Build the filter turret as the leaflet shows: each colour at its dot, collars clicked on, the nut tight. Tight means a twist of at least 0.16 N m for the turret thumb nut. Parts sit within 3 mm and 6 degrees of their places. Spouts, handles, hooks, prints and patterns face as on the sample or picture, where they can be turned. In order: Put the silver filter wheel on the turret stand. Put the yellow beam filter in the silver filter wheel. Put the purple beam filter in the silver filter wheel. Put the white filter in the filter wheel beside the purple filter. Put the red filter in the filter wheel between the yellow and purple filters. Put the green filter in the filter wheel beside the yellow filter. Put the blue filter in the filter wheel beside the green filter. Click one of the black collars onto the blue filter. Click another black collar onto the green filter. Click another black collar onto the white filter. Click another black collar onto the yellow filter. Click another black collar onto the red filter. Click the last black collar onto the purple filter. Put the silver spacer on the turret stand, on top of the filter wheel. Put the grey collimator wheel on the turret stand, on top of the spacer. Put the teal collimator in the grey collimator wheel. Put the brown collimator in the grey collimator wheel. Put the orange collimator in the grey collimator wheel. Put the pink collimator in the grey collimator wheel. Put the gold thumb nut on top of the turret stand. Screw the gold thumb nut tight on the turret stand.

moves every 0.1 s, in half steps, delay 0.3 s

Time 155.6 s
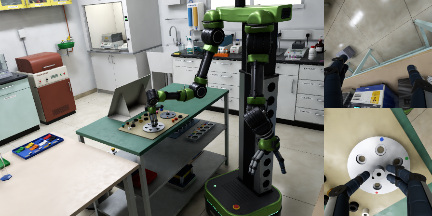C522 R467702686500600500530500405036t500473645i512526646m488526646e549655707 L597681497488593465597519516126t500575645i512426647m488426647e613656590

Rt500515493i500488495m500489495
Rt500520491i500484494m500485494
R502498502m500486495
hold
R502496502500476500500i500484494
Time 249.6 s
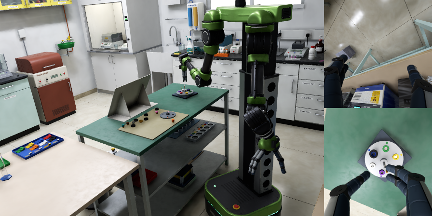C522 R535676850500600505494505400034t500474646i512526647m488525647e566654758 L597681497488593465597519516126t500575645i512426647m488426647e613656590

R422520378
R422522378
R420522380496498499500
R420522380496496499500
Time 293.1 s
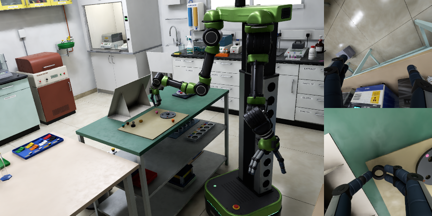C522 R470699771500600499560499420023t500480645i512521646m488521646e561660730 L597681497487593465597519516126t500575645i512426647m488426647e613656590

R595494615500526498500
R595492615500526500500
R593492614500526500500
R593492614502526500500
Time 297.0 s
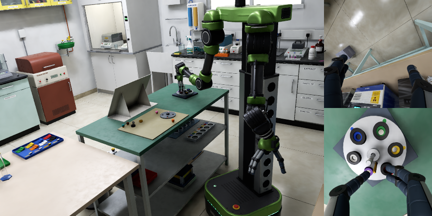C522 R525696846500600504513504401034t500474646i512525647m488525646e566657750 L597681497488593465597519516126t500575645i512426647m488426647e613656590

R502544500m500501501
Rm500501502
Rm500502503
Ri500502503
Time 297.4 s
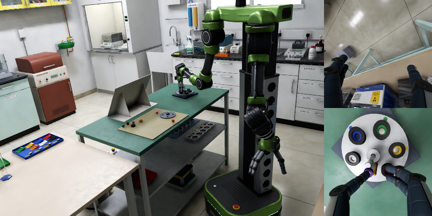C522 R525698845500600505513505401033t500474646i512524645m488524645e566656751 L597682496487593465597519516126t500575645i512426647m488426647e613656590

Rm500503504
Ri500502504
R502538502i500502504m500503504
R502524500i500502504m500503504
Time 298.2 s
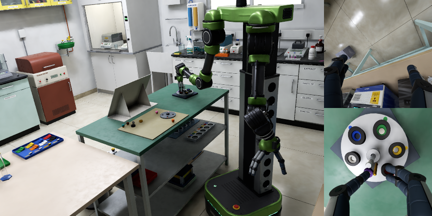C522 R525698846500600503513503401034t500474646i512525646m488524646e566656752 L597682496487593465597519516126t500575645i512426647m488426647e613656590

R497488493i500502501
R483480472i500501500m500502500
R465474445i500499499m500500499
R448480417i500498498m500498498
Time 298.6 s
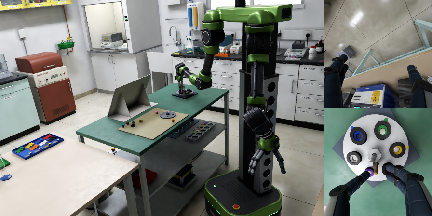C522 R525697846500600504513504401035t500474646i512526649m488526649e566656751 L597681497488593465597519516126t500575645i512426647m488426647e613656590

R435488397i500499498m500498498
R429496388498498500500
R426500383498496500500
R426502383498494500500
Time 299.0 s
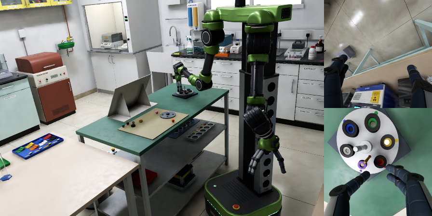C522 R521694841500600505513504401036t500474646i512526649m488527649e566658747 L597681497488593465597519516126t500575645i512426647m488426647e613656590

R426504383498494502500
R426502383498494502500
R426504383498494500500
R424502383498492500500
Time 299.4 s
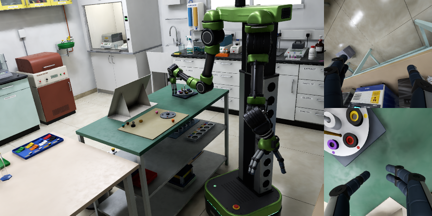C522 R507693820500600504515504401034t500474646i512525647m488525647e566660738 L597681497488593465597519516126t500575645i512426647m488426647e613656590

R424504383498492500500
R424504383496490501500
R426504383496490499500
R426502383496490499500
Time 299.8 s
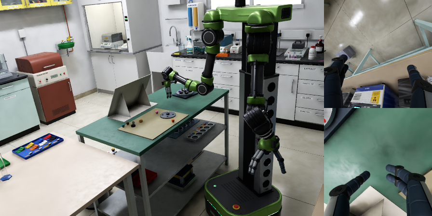C522 R494694800500600504518504402034t500474646i512525647m488525647e566660733 L597681497488593465597519516126t500575645i512426647m488426647e613656590

R426502383498492500500
R424502383498492502500
R424502383498492502500
R424504383498492502500
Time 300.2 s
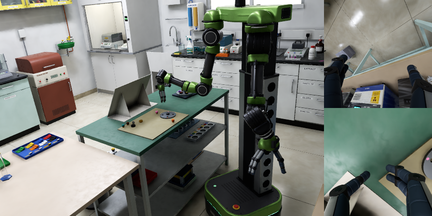C522 R482694780500600503524503403034t500474646i512525647m488525647e563660730 L597681497488593465597519516126t500575645i512426647m488426647e613656590

R423502385498492500500
R424502383
R424502383498496500500
R426502383498496502500
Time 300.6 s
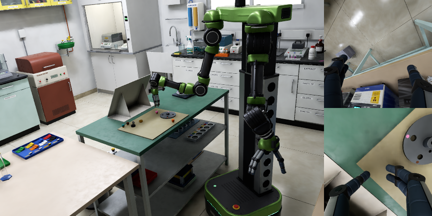C522 R469695760500600503528502404034t500474646i512525647m488525647e556659727 L597681497488593465597519516126t500575645i512426647m488426647e613656590

R426502383496496501500
R426502383
R424502383
R424502383
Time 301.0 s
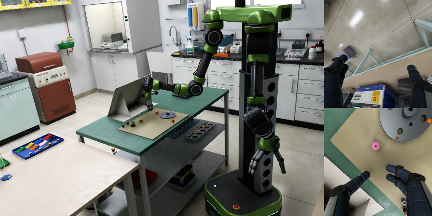C522 R456696741500600502531502405034t500474646i512525647m488525647e546655723 L597681497488593465597519516126t500575645i512426647m488426647e613656590

R423502385498502500500
R427504387
R432506394498504502500
R448514417
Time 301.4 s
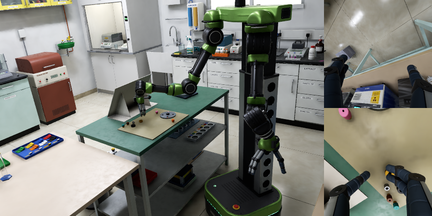C522 R443696721500600501532501405034t500474646i512525647m488525647e534649716 L597681497488593465597519516126t500575645i512426647m488426647e613656590

R466518443
R483516470
hold
hold
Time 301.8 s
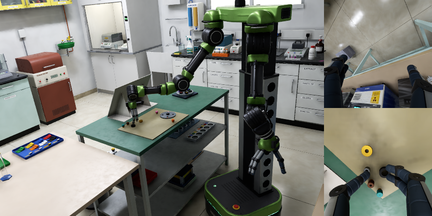C522 R431698703501600500531500405034t500474646i512525647m488525647e520639707 L597681497488593465597519516126t500575645i512426647m488426647e613656590

hold
hold
hold
hold
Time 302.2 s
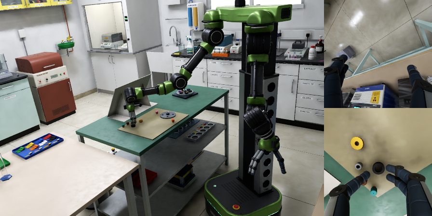C522 R429700699500600500530500405034t500474646i512525647m488525647e517635705 L597681497488593465597519516126t500575645i512426647m488426647e613656590

hold
R501498504
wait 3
R502514500500502500500
R502528500
R502536500
R502534502t500504500i500495500m500495500
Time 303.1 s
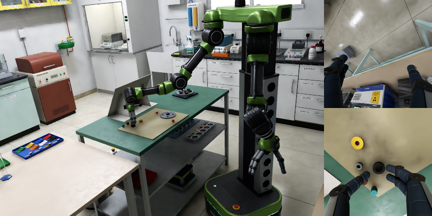C522 R429700699500600500530500405034t500474646i512525647m488525647e517635705 L597681497488593465597519516126t500575645i512426647m488426647e613656590

R504522503t500505500i500494500m500494500
R504510503t500505500
Rt500503499i500497499m500497499
Rt500506498i500495498m500495498
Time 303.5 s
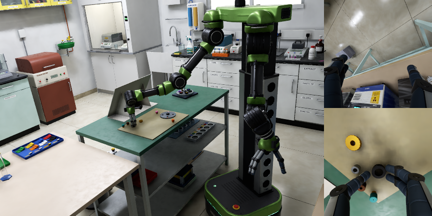C522 R429706699500600500529500404030t500476646i512523647m488523647e516634705 L597681497488593465597519516126t500575645i512426647m488426647e613656590

Rt500510496i500492497m500493497
Rt500510497m500493498
Rt500510497i500492498m500493498
hold
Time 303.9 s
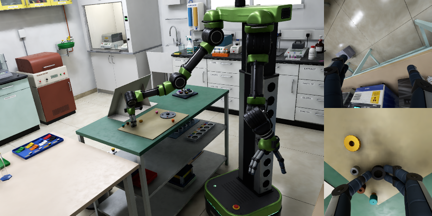C522 R429706699500600500529500404024t500478645i512520646m488520646e516634705 L597681497488593465597519516126t500575645i512426647m488426647e613656590

R502490502
R503476505
R516460525500506500500
R535450555500514500500
R553452587500522500500
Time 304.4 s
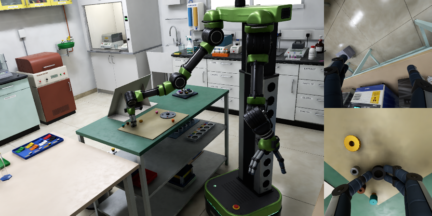C522 R429706699500600500529500404023t500479645i512520646m488519646e516634705 L597681497488593465597519516126t500575645i512426647m488426647e613656590

R568462608500526500500
R574472617500530500500
R578480622500532498500
R578482622500532498500
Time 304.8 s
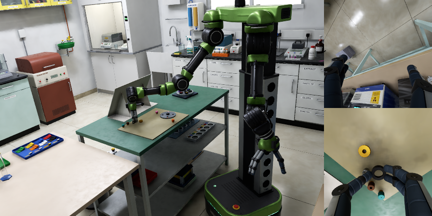C522 R433699706500600500523500403023t500479645i512521646m488519646e522640709 L597681497488593465597519516126t500575645i512426647m488426647e613656590

R576484621500534498500
R576484621500536500500
R578484622500536500500
R578484622500538500500
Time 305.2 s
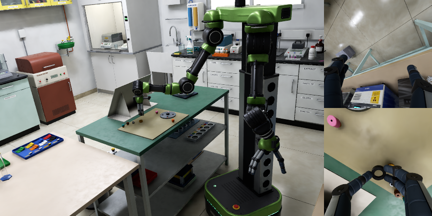C522 R445695726500600500506500400023t500479645i512521646m488519646e532648717 L597681497487593465597519516126t500575645i512426647m488426647e613656590

R575484623500538500500
R573482623502540502500
R571482625503540505500
R569482626505542507500
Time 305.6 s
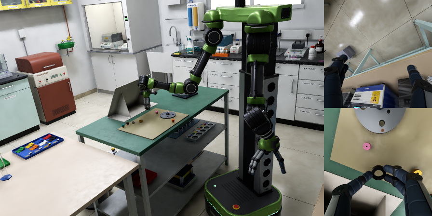C522 R457693746499600499485499401023t500479645i512521646m488519646e540653725 L597681497487593465597519516126t500575645i512426647m488426647e613656590

R566484628504542509500
R566484628506542509500
R566484628506542509500
R567482626507542507500
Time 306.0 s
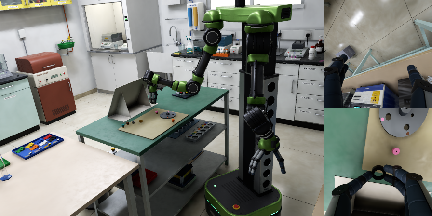C522 R469690767497600501463499407023t500479645i512521646m488519646e546655731 L597681497487593465597519516126t500575645i512426647m488426647e613656590

R569482626505540507500
R569482624505540505500
R571484625505540505500
R573484623504540503500
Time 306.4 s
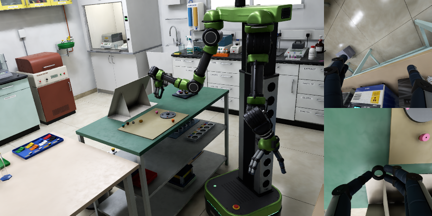C522 R480687788492600505442499419023t500479645i512521646m488519646e549655737 L597681497487593465597519516126t500575645i512426647m488426647e613656590

R576484621502538502500
R578484622502538502500
R578484620502538500500
R578482620500536500500
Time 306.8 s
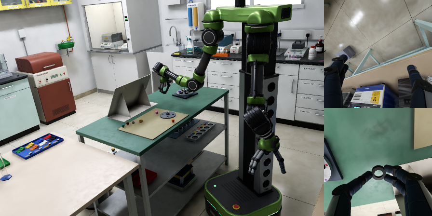C522 R491685809491599509425499434023t500479645i512521646m488519646e550654745 L597681497487593465597519516126t500575645i512426647m488426647e613656590

R578482620500536500500
R581490616498534500500i500491497
R584502609493534495500
R579530592485530491500
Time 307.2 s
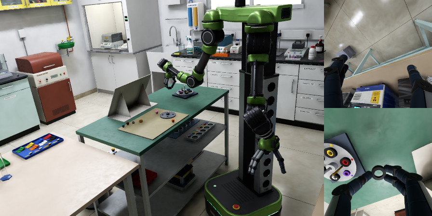C522 R503682829492599511412498452023t500479645i512521646m488519646e550650755 L597681497488593465597519516126t500575645i512426647m488426647e613656590

R567564565481526491500
R550582539483518493500
R529576518489512494500
R515554507
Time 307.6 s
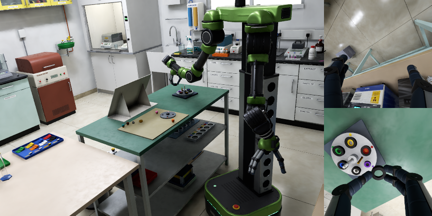C522 R516683848496600508405499470023t500479645i512520646m488519646e549644768 L597681497487593465597519516126t500575645i512426647m488426647e613656590

hold
hold
hold
hold
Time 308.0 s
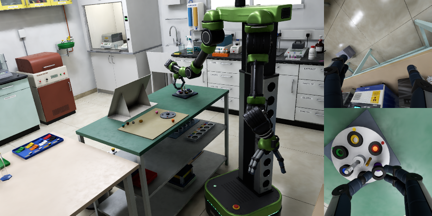C522 R522695853500600500402500478023t500479645i512520646m488519646e549640775 L597681497488593465597519516126t500575645i512426647m488426647e613656590

hold
hold
R500498498
R501498496
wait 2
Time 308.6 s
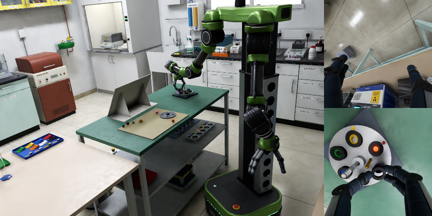C522 R523697853501600500402501479023t500479645i512520646m488519646e549639775 L597681497488593465597519516126t500575645i512426647m488426647e613656590

hold
R504504499
R504508499
R504516499
R502520498t500507498i500493498m500495499
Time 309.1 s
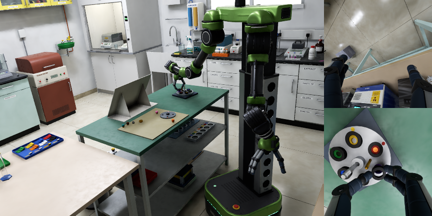C522 R523697852501600500402501479023t500479645i512520646m488519646e549640775 L597681497488593465597519516126t500575645i512426647m488426647e613656590

R502516498t500502499i500498499m500498499
Rt500499500i500501500m500501500
R502500500t500498500i500502500m500502500
R502498500t500497500i500503500m500503500
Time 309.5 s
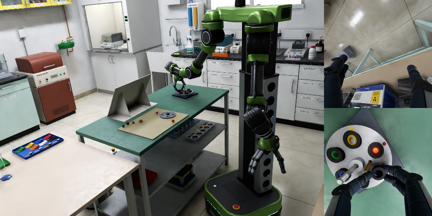C522 R523699852501600500402501479024t500479645i512520646m488520646e550640774 L597681497488593465597519516126t500575645i512426647m488426647e613656590

hold
Rt500499500m500503500
Rt500499500i500501500
Ri500501500
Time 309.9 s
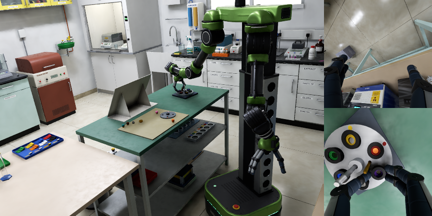C522 R523700852501600500402501479028t500477645i512523646m488522646e550640774 L597681497488593465597519516126t500575645i512426647m488426647e613656590

R502490500t500498500m500501500
R502478500
R508470501500500498500
R520472502501500494500
R530482503501500492500
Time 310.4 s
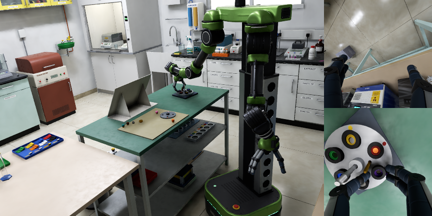C522 R523699852501600500402501479033t500474645i512525646m488525646e550640774 L597681497488593465597519516126t500575645i512426647m488426647e613656590

R533492506
R528502505
R518512503
R510520502
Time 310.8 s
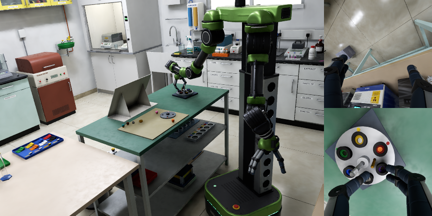C522 R526695853504600501402504479034t500474645i512525646m488525646e550640774 L597681497488593465597519516126t500575645i512426647m488426647e613656590

R504526501
R502530498
R502540498t500500501i500501501
R504544499i500502502
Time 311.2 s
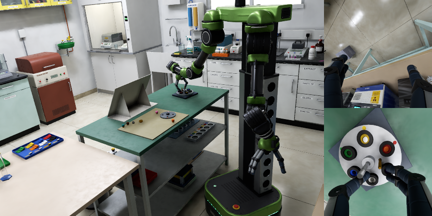C522 R528697853504600501402504479034t500474645i512525646m488525646e551641774 L597681497488593465597519516126t500575645i512426647m488426647e613656590

Ri500504502m500503502
Ri500504503m500504503
Ri500505504m500505504
Ri500506505m500506505
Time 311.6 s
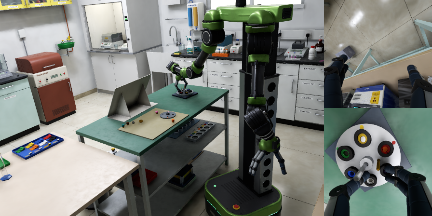C522 R528698853503600502402503478032t500473646i512522644m488522644e551640775 L597682496487593465597519516126t500575645i512426647m488426647e613656590

Ri500507505m500507505
R506536499i500508505m500508505
R504524499i500508505
R500510500i500509505m500509505
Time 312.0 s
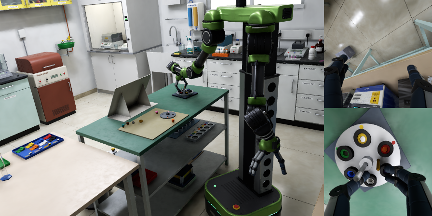C522 R528698853502600502402502478031t500473646i512522644m488522645e551640775 L597682496487593465597519516126t500575645i512426647m488426647e613656590

R500506500m500509504
R498502502i500509504m500509503
R498496502i500509503
R496484499t500505500i500497501m500497501
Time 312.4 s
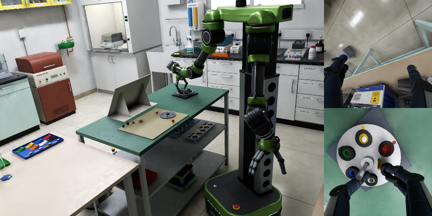C522 R528697853502600501402502479033t500473646i512523647m488524647e551640775 L597682497487593465597519516126t500575645i512426647m488426647e613656590

R491456494506498499500t500506500i500493499m500491499
R480426486510494502500t500506500i500490498m500489498
R456422460515486507500t500502499i500493497m500493497
R433438431517480509500t500503500i500497499m500497499
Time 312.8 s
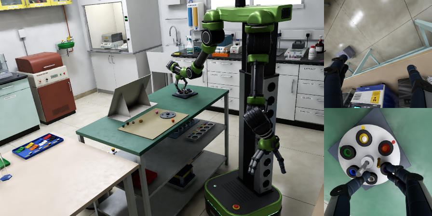C522 R527696854504600501402504478032t500476646i512525649m488526649e551640775 L597681497488593465597519516126t500575645i512426647m488426647e613656590

R417468406515474509500
R412490393511472508500t500502500
R412504389505470505500
R413510387503468505500
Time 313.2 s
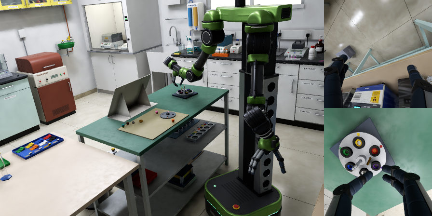C522 R521686849501600508404503473020t500480645i512517647m488517647e551644768 L597681497488593465597519516126t500575645i512426647m488426647e613656590

R415510385501468504500
R417510383500468502500
R418510381500468502500
R418510381498466502500
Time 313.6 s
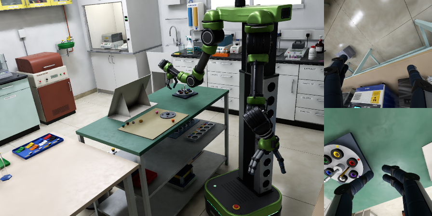C522 R504685828495599513411502455018t500482645i512517647m488517647e550651755 L597681497488593465597519516126t500575645i512426647m488426647e613656590

R420512382498466502500
R420512382496464499500
R422512382496464499500
R422510380496464499500
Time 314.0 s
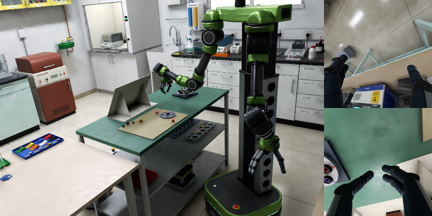C522 R492687811492599512419501441018t500482645i512517647m488517647e549654745 L597681497488593465597519516126t500575645i512426647m488426647e613656590

R422510378494466497500
R424510379494466497500
R425510377495466495500
R427512377495466493500
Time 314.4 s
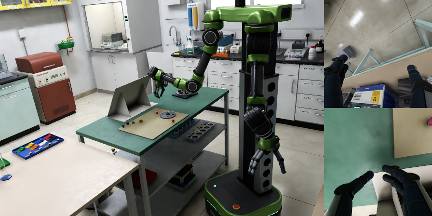C522 R476689789491599509435501424018t500482645i512517647m488517647e547655738 L597681497488593465597519516126t500575645i512426647m488426647e613656590

R429512375494466491500
R429510375494466491500
R431510374494466491500
R429510375496466491500
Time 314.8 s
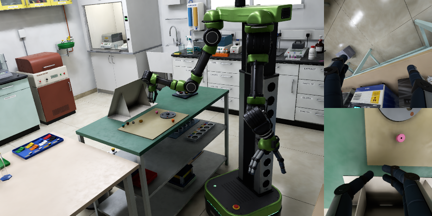C522 R464691768493600505451501413018t500482645i512517647m488517647e542653732 L597681497488593465597519516126t500575645i512426647m488426647e613656590

R427510377497468493500
R424510379497470495500
R422510380498472498500
R420510382498472500500
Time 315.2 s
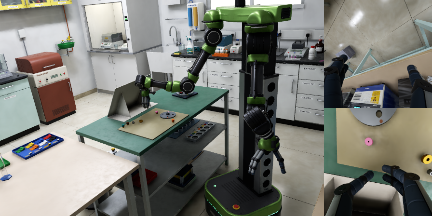C522 R452693747499600501469501405018t500482645i512517647m488517647e534649726 L597681497488593465597519516126t500575645i512426647m488426647e613656590

R421512384498474502500
R424516391497476504500
R442520414499482504500
R462524442500488502500
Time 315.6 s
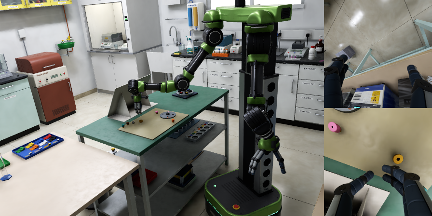C522 R438695727501600501485501401018t500482645i512517647m488517647e523642718 L597681497488593465597519516126t500575645i512426647m488426647e613656590

R483518470
hold
hold
hold
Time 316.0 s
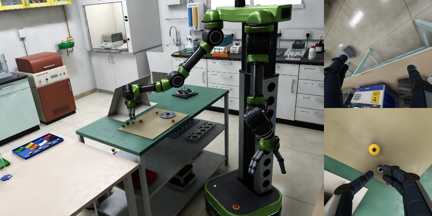C522 R429699713500600501495501400018t500482645i512517647m488517647e514633711 L597681497488593465597519516126t500575645i512426647m488426647e613656590

hold
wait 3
R501500504
hold
hold
